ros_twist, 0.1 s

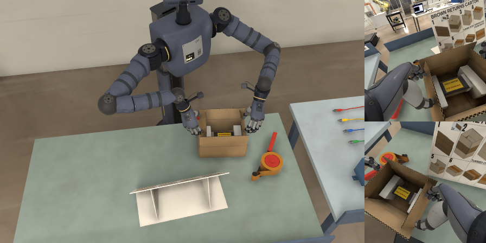R 378 -170 964, -10 58 -81, 78 -46 -43, 71, tips 15 4 124, 19 90 125, 4 89 125, -12 90 122, -27 90 109. L 518 9 947, -24 -32 -91, -83 56 2, 65, tips 12 -6 124, 20 -86 126, 4 -87 125, -12 -88 122, -27 -89 109. Base. Camera 1159 -823 2273, -51 35 -79, 62 79 -4

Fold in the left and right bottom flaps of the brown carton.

right_twist: {linear: {x: 0.033, y: 0.082, z: -0.070}, angular: {x: -0.13, y: 0.11, z: 0.01}}
right_gripper: {position: 0.070}
right_thumb: {thumb_x: 0.000, thumb_y: 0.000, thumb_z: 0.000}
right_index: {index_x: 0.000, index_y: 0.000, index_z: 0.000}
right_middle: {middle_x: 0.000, middle_y: 0.000, middle_z: 0.000}
right_ring: {ring_x: 0.000, ring_y: 0.000, ring_z: 0.000}
right_little: {little_x: 0.000, little_y: 0.000, little_z: 0.000}
left_twist: {linear: {x: -0.053, y: -0.068, z: -0.068}, angular: {x: 0.11, y: -0.08, z: 0.01}}
left_gripper: {position: 0.064}
left_thumb: {thumb_x: 0.011, thumb_y: 0.000, thumb_z: 0.008}
left_index: {index_x: 0.000, index_y: 0.000, index_z: 0.000}
left_middle: {middle_x: 0.000, middle_y: 0.000, middle_z: 0.000}
left_ring: {ring_x: 0.000, ring_y: 0.000, ring_z: 0.000}
left_little: {little_x: 0.000, little_y: 0.000, little_z: 0.000}
cmd_vel: {linear: {x: 0.000, y: 0.000}, angular: {z: 0.00}}
